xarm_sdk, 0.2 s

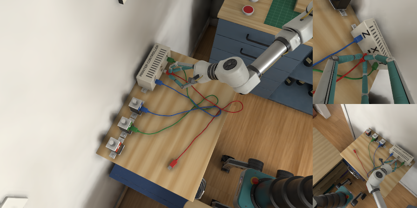R 654 -245 44, 80 -5 -59, 25 -88 40, 8, tips 0 -14 199, 3 2 196, -11 7 199. Camera 453 226 931, 21 -33 -92, -92 -39 -7
arm.set_servo_cartesian([654.3, -245.4, 43.9, 145.9, -44.2, 40.9])
arm.set_gripper_position(39)
arm.move_thumb(0.0, -14.0, 198.5)
arm.move_index(3.2, 2.2, 196.3)
arm.move_middle(-11.5, 7.0, 199.1)

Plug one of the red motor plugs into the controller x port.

arm.set_servo_cartesian([661.1, -245.7, 43.5, 145.7, -44.3, 40.5])
arm.set_gripper_position(0)
arm.move_thumb(-1.0, 2.8, 192.7)
arm.move_index(-1.5, 0.4, 194.5)
arm.move_middle(6.6, -14.0, 188.1)
